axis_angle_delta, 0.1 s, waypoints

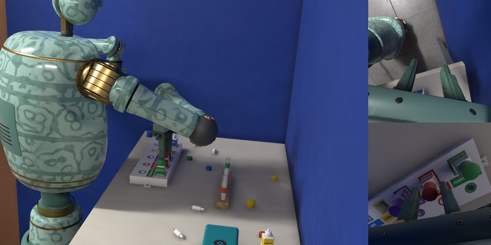R 356 -136 81, 0 -1 -100, -90 -43 1, 35. L 401 301 176, 0 1 -100, 98 21 0, 40. Base. Camera -622 -1439 731, 60 74 -31, 79 -62 5

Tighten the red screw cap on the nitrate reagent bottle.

right position: -0.1 0.1 0.0; rotation: -0.03 -0.58 -0.81 0.1; gripper: 0.0
left position: 0.0 0.0 0.0
base: 0.0 -0.1 0.0
